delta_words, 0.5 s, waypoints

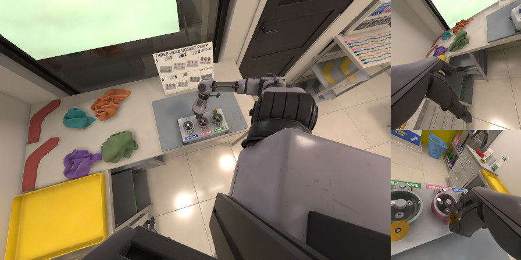R 38 819 383, 0 100 0, -42 1 -91, 19, tips 13 30 124, 22 65 125, 5 63 124, -11 40 62, -27 38 56. L -164 710 -249, 0 100 0, 78 0 -63, 96, tips 15 12 123, 26 -105 124, 5 -106 125, -16 -106 122, -40 -102 103. Base. Camera 1732, 0 95 31, 100 0 0

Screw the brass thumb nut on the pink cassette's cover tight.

R right 1 near 1 cw 56 close 15t505517495i499492498m500494497r500501496l500501496 L near 1 tipaway 0 B500500500
